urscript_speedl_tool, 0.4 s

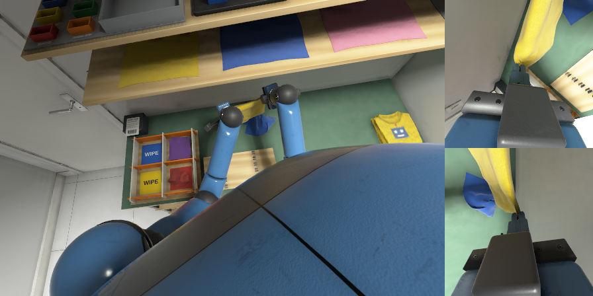R 106 779 563, -22 79 57, -29 -61 73, 2. L -85 778 489, -23 79 57, 29 61 -73, 2. Base. Camera 1044, -10 92 38, 99 11 0

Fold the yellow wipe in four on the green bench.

speedl(in_tool([0.000, 0.000, 0.000, 0.00, 0.00, 0.00]), a=5) # right
rq_move(252) # right
speedl(in_tool([0.000, 0.000, 0.000, 0.00, 0.00, 0.00]), a=5) # left
rq_move(255) # left
set_base([0.000, -0.268, 0.002])
